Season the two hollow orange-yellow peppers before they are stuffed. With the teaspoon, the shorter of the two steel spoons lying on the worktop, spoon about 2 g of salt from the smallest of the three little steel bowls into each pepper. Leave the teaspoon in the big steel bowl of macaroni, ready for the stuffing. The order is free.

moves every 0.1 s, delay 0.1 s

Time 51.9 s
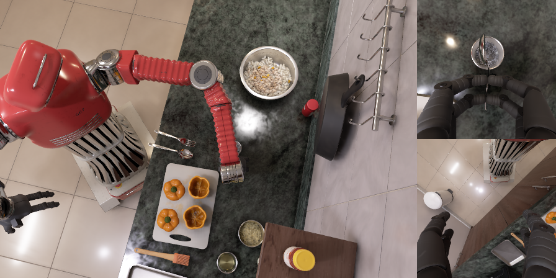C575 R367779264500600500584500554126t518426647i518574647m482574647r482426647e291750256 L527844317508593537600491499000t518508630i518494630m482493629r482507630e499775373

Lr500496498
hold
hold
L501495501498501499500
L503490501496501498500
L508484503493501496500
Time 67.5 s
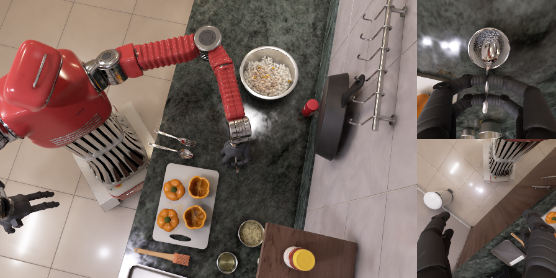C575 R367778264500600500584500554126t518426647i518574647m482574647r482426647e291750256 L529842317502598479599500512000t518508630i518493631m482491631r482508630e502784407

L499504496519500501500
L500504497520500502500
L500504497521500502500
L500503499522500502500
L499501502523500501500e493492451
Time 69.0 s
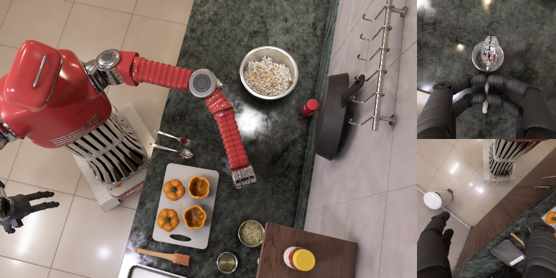C575 R367779264500600500584500554126t518426647i518574647m482574647r482426647e291750256 L528844318496591541599499511000t518508630i518493631m482491631r482508630e499778370

L496494499500501501500
L493488496499503502500
L487478491498507503500
L482471487498510505500
L477465483498512506500
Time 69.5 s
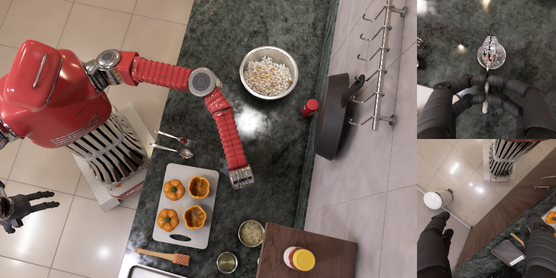C575 R367778264500600500584500554126t518426647i518574647m482574647r482426647e291750256 L524837315496592539600503503000t518508630i518493631m482491631r482508630e498775369

L474465480498513506500
L470472476498513505500
L468480474497513504500
L466489470497514503500
L465494469496513502500t500499499r500497499e489492479
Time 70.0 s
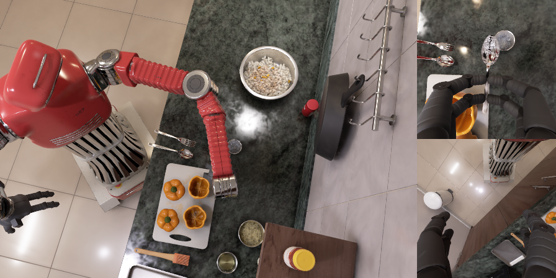C575 R367779264500600500584500554126t518426647i518574647m482574647r482426647e291750256 L509825302498593536597511479000t518508630i518493631m482491631r482508630e494770361

L464497468496513502500e485486479
L464497468496513501500
L464497469496513501500
L465498470496513502500
L469497473494512501500
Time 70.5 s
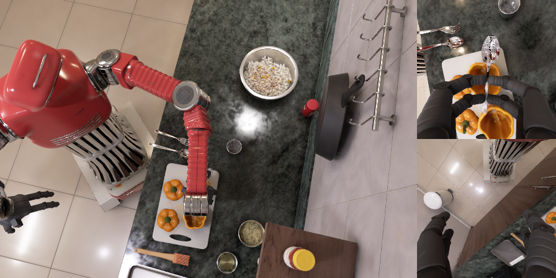C575 R367779264500600500584500554126t518426647i518574647m482574647r482426647e291750256 L491824285503596529589511456000t518509630i518493631m482491631r482508630e487766350

L473496476491510499500
L482494484486507497500
L490494491481504494500
L497493497477501492500
L501493500475499491500
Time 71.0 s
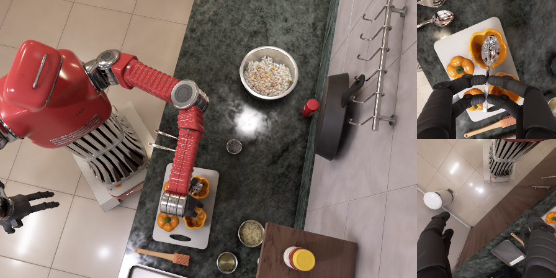C575 R367779264500600500584500554126t518426647i518574647m482574647r482426647e291750256 L483823276513599503584490446000t518509630i518493631m482491631r482509630e489763355

L503493501474497491500
L503493502473495490500
L503494503474494491500
L502494504474494492500
L502495505475493492500
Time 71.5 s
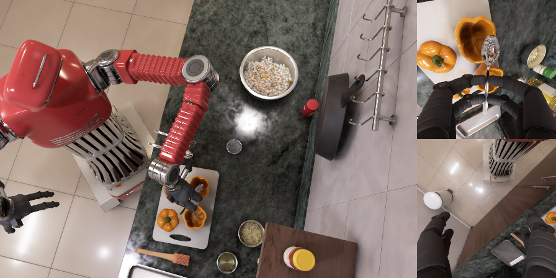C575 R367778264500600500584500554126t518426647i518574647m482574647r482426647e291750256 L485820275531587461583455466000t518509630i518493631m482491631r482509630e496764375

L502495506475491492500
L502495506475490493500
L502496506476489494500m500506496
L503497506477488494500
L502497506479488494500
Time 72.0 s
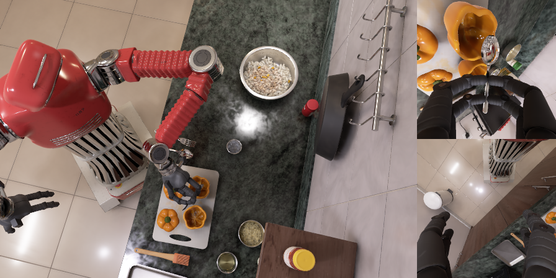C575 R367778264500600500584500554126t518426647i518574647m482574647r482426647e291750256 L487817277550559437578438504000t518509630i518493630m482491631r482509630e500771384

L502497506481488493500e501510492
L501496505483488493500e499507485
L500496504485489493500e499506483
L500497503489490495500
L500497503493493496500
